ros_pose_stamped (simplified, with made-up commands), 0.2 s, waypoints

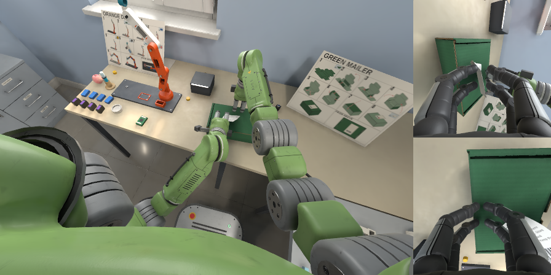R 645 -14 97, 0 0 -100, -100 -4 0, 5, tips 18 -11 147, 18 10 147, -18 12 147, -18 -13 148. L 510 49 147, 82 2 -57, 57 2 82, 16, tips 18 16 147, 18 -16 146, -18 -16 146, -18 16 146. Base. Camera 97 17 722, 48 12 -87, 24 -97 0
right_pose: {position: {x: 0.6445, y: -0.0136, z: 0.0967}, orientation: {x: -0.720, y: 0.694, z: -0.001, w: 0.000}}
right_gripper: {position: 0.0050}
right_thumb: {thumb_x: 0.0183, thumb_y: -0.0112, thumb_z: 0.1473}
right_index: {index_x: 0.0184, index_y: 0.0098, index_z: 0.1465}
right_middle: {middle_x: -0.0184, middle_y: 0.0115, middle_z: 0.1475}
right_ring: {ring_x: -0.0184, ring_y: -0.0135, ring_z: 0.1477}
left_pose: {position: {x: 0.5104, y: 0.0492, z: 0.1472}, orientation: {x: 0.617, y: 0.635, z: 0.332, w: 0.326}}
left_gripper: {position: 0.0160}
left_thumb: {thumb_x: 0.0182, thumb_y: 0.0163, thumb_z: 0.1469}
left_index: {index_x: 0.0184, index_y: -0.0157, index_z: 0.1464}
left_middle: {middle_x: -0.0184, middle_y: -0.0157, middle_z: 0.1462}
left_ring: {ring_x: -0.0184, ring_y: 0.0156, ring_z: 0.1461}
base: {forward: 0.0000, left: 0.0000, turn_left: 0.000}

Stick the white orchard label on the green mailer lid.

right_pose: {position: {x: 0.6208, y: -0.0150, z: 0.0987}, orientation: {x: -0.720, y: 0.694, z: -0.001, w: 0.000}}
right_thumb: {thumb_x: 0.0183, thumb_y: -0.0102, thumb_z: 0.1463}
right_index: {index_x: 0.0184, index_y: 0.0095, index_z: 0.1461}
right_middle: {middle_x: -0.0184, middle_y: 0.0102, middle_z: 0.1472}
right_ring: {ring_x: -0.0184, ring_y: -0.0115, ring_z: 0.1467}
left_pose: {position: {x: 0.4992, y: 0.1035, z: 0.1556}, orientation: {x: 0.628, y: 0.647, z: 0.309, w: 0.303}}
left_gripper: {position: 0.0152}
left_thumb: {thumb_x: 0.0182, thumb_y: 0.0162, thumb_z: 0.1469}
left_index: {index_x: 0.0184, index_y: -0.0147, index_z: 0.1454}
left_middle: {middle_x: -0.0184, middle_y: -0.0154, middle_z: 0.1461}
left_ring: {ring_x: -0.0184, ring_y: 0.0150, ring_z: 0.1461}
base: {forward: 0.0001, left: 0.0001, turn_left: 0.000}
